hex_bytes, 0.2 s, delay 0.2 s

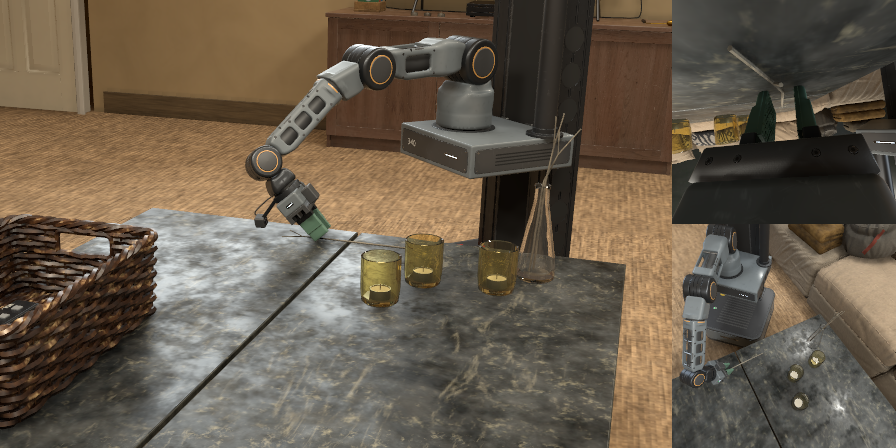R -23 609 1918, 65 75 -9, 15 0 99, 25. Camera 1097, 1 30 95, 100 -2 0

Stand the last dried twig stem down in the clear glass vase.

7FF8088017F280580ED03
